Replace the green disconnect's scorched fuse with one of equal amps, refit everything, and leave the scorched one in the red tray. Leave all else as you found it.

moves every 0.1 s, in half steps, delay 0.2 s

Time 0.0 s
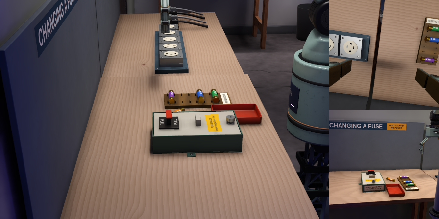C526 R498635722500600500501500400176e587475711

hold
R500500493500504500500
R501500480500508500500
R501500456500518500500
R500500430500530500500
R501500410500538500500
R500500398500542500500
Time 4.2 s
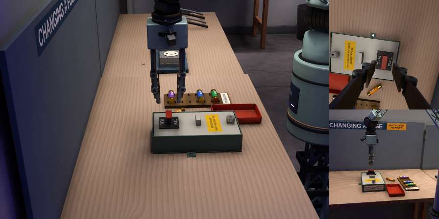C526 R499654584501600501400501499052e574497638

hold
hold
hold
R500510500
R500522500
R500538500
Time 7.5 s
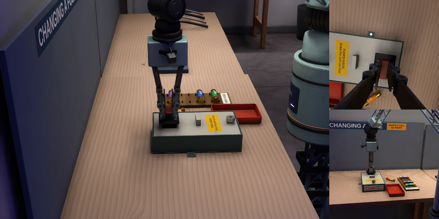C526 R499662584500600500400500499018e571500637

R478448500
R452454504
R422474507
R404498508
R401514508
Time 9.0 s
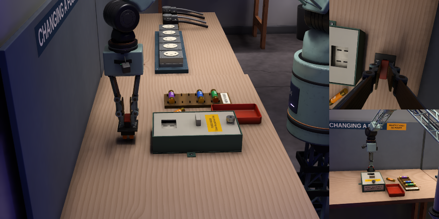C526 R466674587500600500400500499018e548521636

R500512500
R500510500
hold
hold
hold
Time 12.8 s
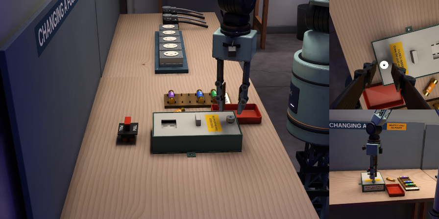C526 R550662585500600500407500537046e599483637

hold
hold
R500510500
R500522500
R500534500
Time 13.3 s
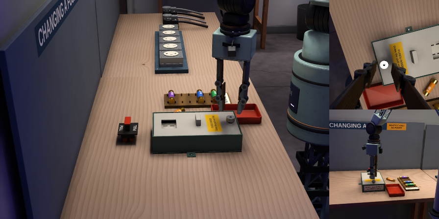C526 R550662585500600500407500537046e599484637

R500538500
R500532500
R500524500
R500512500
R500504500
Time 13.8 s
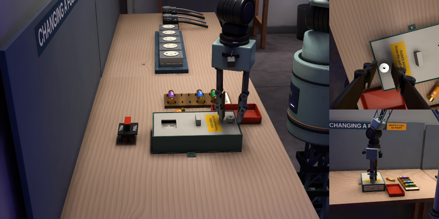C526 R550670585500600500407500537046e595487633

hold
R500500500500500500460
R500500500500500500460
R500500500500500500460
R500500500500500500465
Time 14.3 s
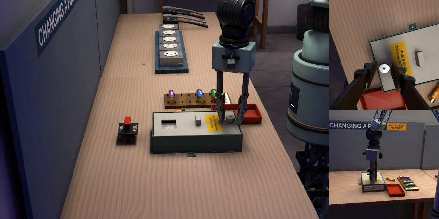C526 R550671585500600500407500537035e594488632

hold
hold
hold
hold
hold
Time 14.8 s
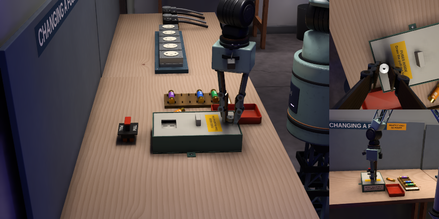C526 R550671585500600500407500537024e594488632

hold
R500500500500482500500
R500500500500460500500
R500500500500440500500
R500500500500426500500
R500500500500420500500
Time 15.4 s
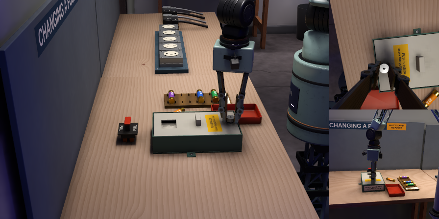C526 R550671585500600500401500511024e594488632

R500500500500418500500
R500500500500418500500
R500500500500418500500
R500500500500418500500
R500500500500418500500
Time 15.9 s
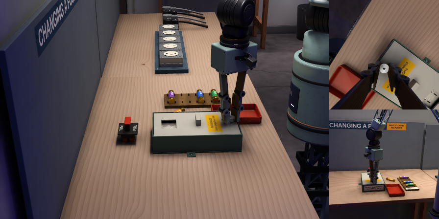C526 R550671585500600500420500439024e594488632

R500500500500418500500
R500500500500416500500
R500500500500418500500
R500500500500420500500
R500500500500418500500
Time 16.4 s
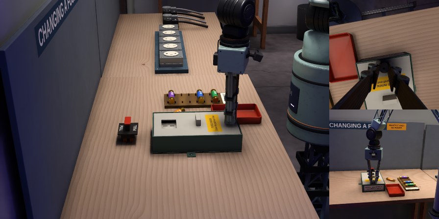C526 R550671585500600500486500401024e594488632

R500500500500416500500
R500500500500418500500
R500500500500420500500
R500500500500420500500
R500500500500418500500
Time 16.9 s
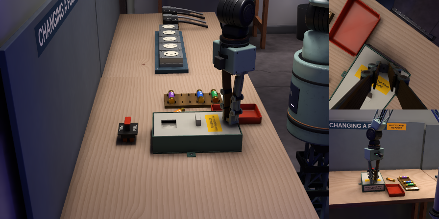C526 R550671585500600500558500419024e594488632

R500500500500416500500
R500500500500416500500
R500500500500418500500
R500500500500418500500
R500500500500418500500
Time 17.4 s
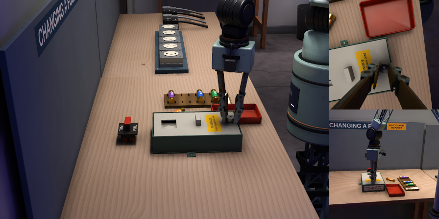C526 R550671585500600500599500483024e594488632

R500500500500418500500
R500500500500418500500
R500500500500420500500
R500500500500420500500
R500500500500418500500
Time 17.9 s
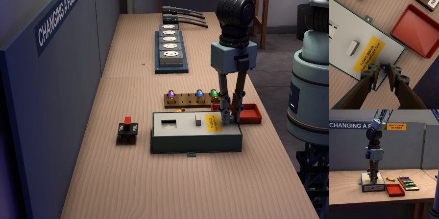C526 R550671585500600500583500556024e594488632

R500500500500416500500
R500500500500418500500
R500500500500420500500
R500500500500418500500
R500500500500416500500
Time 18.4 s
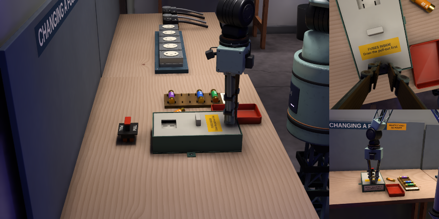C526 R550671585500600500521500598024e594488632

R500500500500416500500
R500500500500422500500
R500500500500438500500
R500500500500456500500
R500500500500478500500
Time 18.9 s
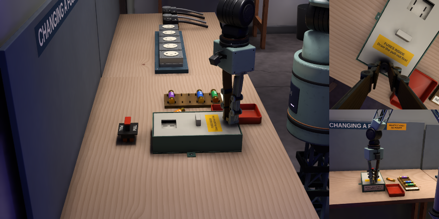C526 R550671585500600500455500589024e594488632

hold
hold
R500500500500500500516
hold
hold
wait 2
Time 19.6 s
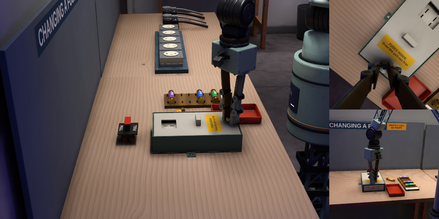C526 R550671585500600500443500582032e594488632

hold
R500500500500502500500
R500500500500516500500
R500500500500536500500
R500500500500558500500
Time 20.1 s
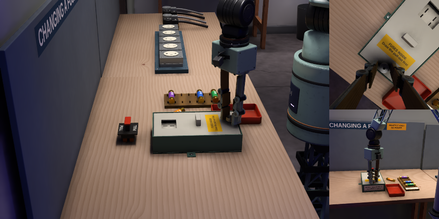C526 R550671585500600500447500585040e594488632

R500500500500574500500
R500500500500580500500
R500500500500582500500
R500500500500582500500
R500500500500582500500
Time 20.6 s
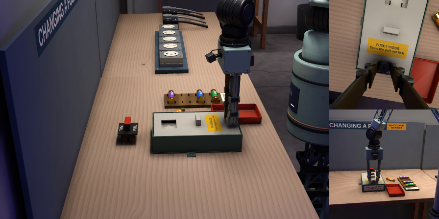C526 R550671585500600500510500600040e594488632

R500500500500582500500
R500500500500582500500
R500500500500582500500
R500500500500582500500
R500500500500582500500
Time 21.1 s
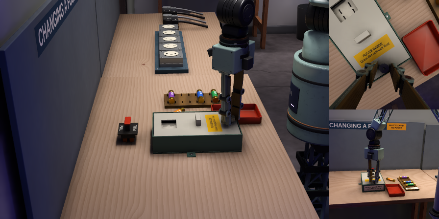C526 R550671585500600500577500564040e594488632

R500500500500582500500
R499500498500582500500
R499500498500582500500
R500500500500582500500
R500500500500582500500
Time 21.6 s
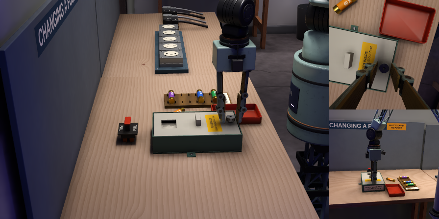C526 R549671585500600500600500493040e594488632

R500500500500582500500
R500500500500582500500
R500500500500580500500
R500500500500580500500
R500500500500582500500
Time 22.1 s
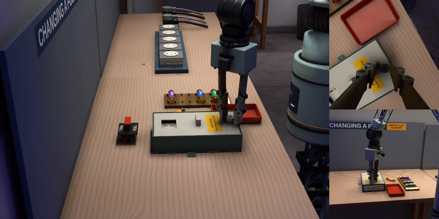C526 R549671585500600500572500431040e595488632

R500500500500582500500
R500500500500582500500
R500500500500582500500
R500500500499582498500
R500500500499582498500
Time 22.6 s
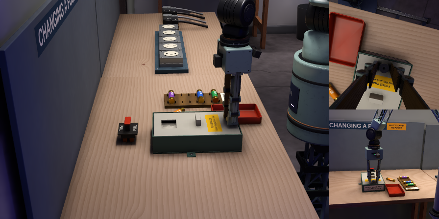C526 R549671585500600500496500400040e595488632

R500500500500582500500
R502500499500582500500
R500500500500582500500
R498500501500582500500
R500500500500582500500
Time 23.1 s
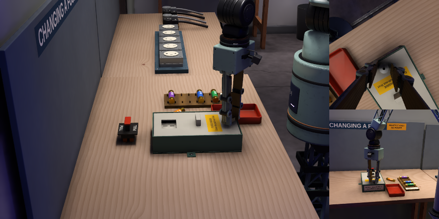C526 R550671585500600500427500431040e594488632

R502500499500582500500
R500500500500582500500
R500500500500582500500
R500500500500582500500
R500500500500578500500
